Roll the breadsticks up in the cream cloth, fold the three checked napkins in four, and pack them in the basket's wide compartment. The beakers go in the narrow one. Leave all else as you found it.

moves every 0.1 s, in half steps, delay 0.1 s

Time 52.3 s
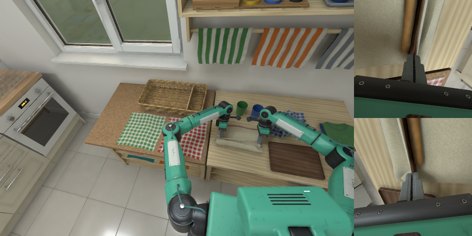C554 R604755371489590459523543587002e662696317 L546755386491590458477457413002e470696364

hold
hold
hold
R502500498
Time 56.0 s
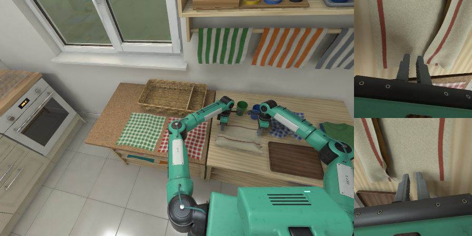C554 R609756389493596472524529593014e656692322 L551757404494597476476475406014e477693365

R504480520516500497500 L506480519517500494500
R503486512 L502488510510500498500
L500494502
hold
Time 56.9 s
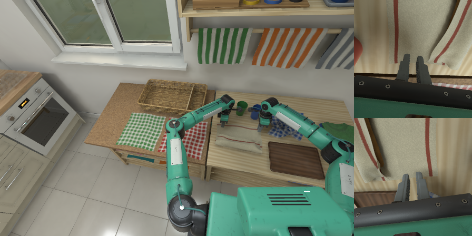C554 R610753393495598481525520595014e657691322 L552753408496599486475485404014e476691366

R500502510508500498500 L498502511506500499500
R499506515510500498505 L499506515508500498505
R499512515511500496500 L499512515510500498500
R501516512514500497505 L499516513510500498505
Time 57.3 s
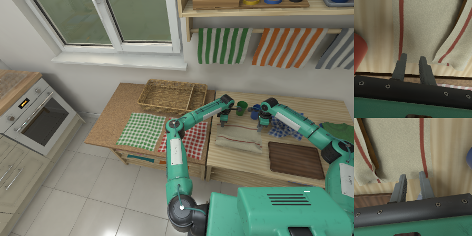C554 R610754396497599487525514596025e657691322 L552755411498600490475490404025e475691365

R500516510514500497500 L498516511509500496500
R502516508514500497500 L500516508509500496500
R501518506512500497500 L499518506510500498500
R501520504508500498500 L501520504508500498500
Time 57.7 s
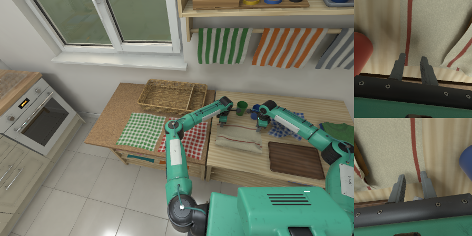C554 R610759399499600497525503597030e659693320 L552759413500600497475497403030e474693365

R498520502504500499500 L500520502
R500518500 L498518500
R500512498502500500500 L498512500
R500506498 L500506498
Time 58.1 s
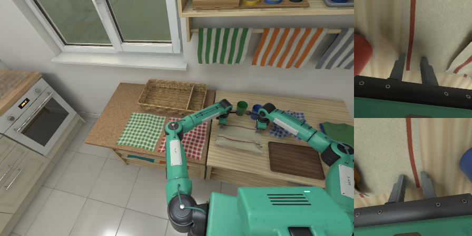C554 R610763400499600500525500597030e658695320 L552764414500600500475500403030e474695365

hold
hold
hold
R500504498500500500493 L500502498500500500493
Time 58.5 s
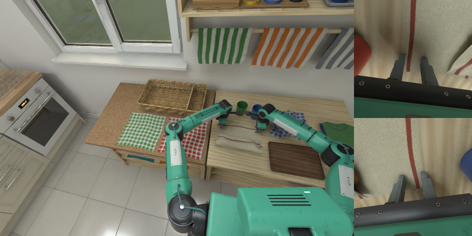C554 R610763400500600500525500597030e658695320 L552764414500600500475500403030e474695365

R499504496
hold
hold
R499504496500500500494 L499502496500500500494
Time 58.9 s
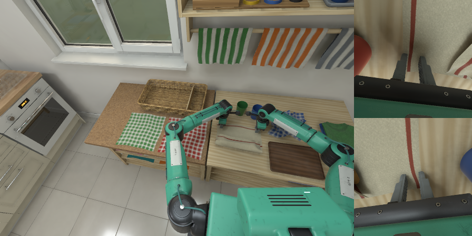C554 R610763400500600500525500597023e658695320 L552764414500600500475500403023e474695365

R499504494 L497502495
R498504492500500500494 L496502493500500500494
R498504490 L496502493
R498504492500500500496 L498502492500500500496
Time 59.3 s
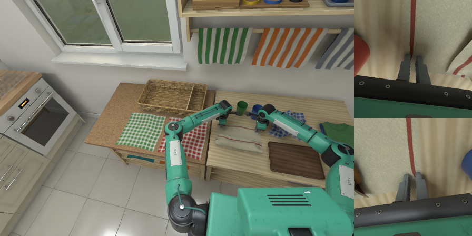C554 R610763399500600501525500597011e659695320 L552764413500600500475500403011e473696364

R498504492 L498502492
R498504490498500500497 L496502493500500500497
R498504490 L496502491
R498504492
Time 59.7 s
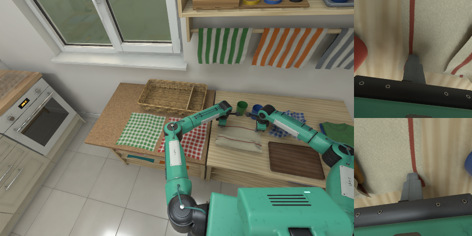C554 R610763397500600500525500597000e659695319 L551764412500600500475501403000e472696364

hold
L499502496
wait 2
R501496496 L499494496
R501490496500500500524e498490502 L499488496500500500524e503488503
